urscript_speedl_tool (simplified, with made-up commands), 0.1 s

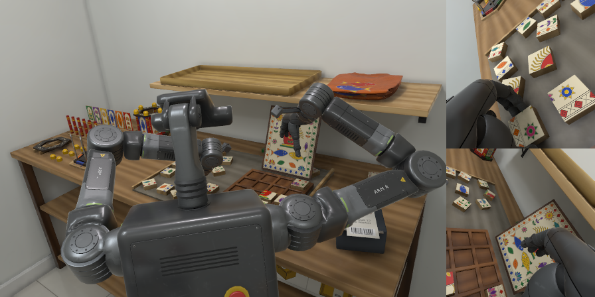R 176 439 998, -4 98 17, -21 -18 96, 96, tips 15 -12 123, 21 106 124, 4 106 125, -13 107 122, -28 104 102. L -148 621 1017, 0 100 0, 80 0 -60, 47, tips 15 -16 124, 24 -78 126, 6 -78 126, -10 -40 66, -22 -39 60. Base. Camera 1450, -3 40 92, 100 9 0

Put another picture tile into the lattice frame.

right: speedl(in_tool([0.000, 0.000, 0.000, 0.00, 0.00, 0.00]), a=5)
right: rq_move(0)
right: set_thumb([0.000, 0.000, 0.000])
right: set_index([0.000, 0.000, 0.000])
right: set_middle([0.000, 0.000, 0.000])
right: set_ring([0.000, 0.000, 0.000])
right: set_little([0.000, 0.000, 0.000])
left: speedl(in_tool([0.000, 0.000, 0.000, 0.00, 0.00, 0.00]), a=5)
left: rq_move(137)
left: set_thumb([0.000, 0.000, 0.000])
left: set_index([0.000, 0.000, 0.000])
left: set_middle([0.000, -0.010, -0.004])
left: set_ring([0.000, 0.000, 0.000])
left: set_little([0.000, 0.000, 0.000])
set_base([0.000, 0.000, 0.00])
